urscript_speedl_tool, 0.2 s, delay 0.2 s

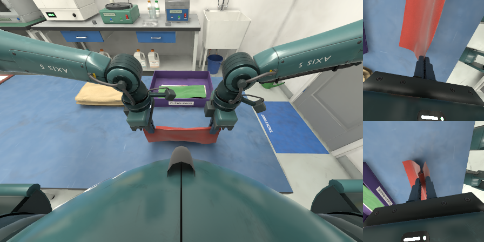R 107 342 239, -5 100 2, 1 2 -100, 13. L -105 345 238, 5 100 2, 0 2 -100, 3. Base. Head 0 52. Camera 466, 0 78 62, 100 0 0

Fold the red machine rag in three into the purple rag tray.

speedl(in_tool([-0.009, -0.072, -0.147, 0.08, -0.01, 0.00]), a=5) # right
rq_move(240) # right
speedl(in_tool([0.004, -0.062, -0.149, 0.11, 0.01, 0.01]), a=5) # left
rq_move(244) # left
set_base([0.000, 0.000, 0.00])
set_head([0.00, 0.00])
